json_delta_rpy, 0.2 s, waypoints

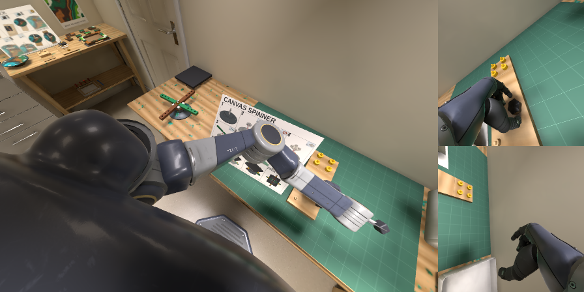R 584 -540 332, 27 -30 -92, 75 66 0, 47, tips 15 5 124, 14 89 125, 6 44 74, -10 40 66, -21 39 59. L 448 -229 46, 0 0 -100, -100 -3 0, 30, tips 15 -16 124, 15 -78 126, 6 -43 74, -10 -40 66, -22 -39 59. Base. Head 34 57. Camera 92 36 676, 44 30 -84, 56 -83 0

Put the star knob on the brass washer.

{"right": {"position": {"x": 0.2, "y": 0.2, "z": 0.0}, "thumb": {"thumb_x": 0.0, "thumb_y": 0.3, "thumb_z": 0.0}, "index": {"index_x": 0.1, "index_y": -0.7, "index_z": 0.0}, "middle": {"middle_x": 0.0, "middle_y": 0.1, "middle_z": -0.2}, "ring": {"ring_x": -0.1, "ring_y": 0.1, "ring_z": -0.5}, "little": {"little_x": 0.1, "little_y": 0.2, "little_z": -0.9}}, "left": {"position": {"x": 0.5, "y": -0.3, "z": -9.9}, "rotation": {"roll": -0.1, "pitch": -0.1, "yaw": 0.0}, "thumb": {"thumb_x": 0.1, "thumb_y": -0.1, "thumb_z": 0.0}, "middle": {"middle_x": 0.0, "middle_y": 0.0, "middle_z": 0.1}, "ring": {"ring_x": -0.1, "ring_y": 0.0, "ring_z": -0.4}, "little": {"little_x": 0.3, "little_y": -0.2, "little_z": -0.8}}, "base": {"forward": 0.1, "left": 0.1, "turn_left": 0.0}}
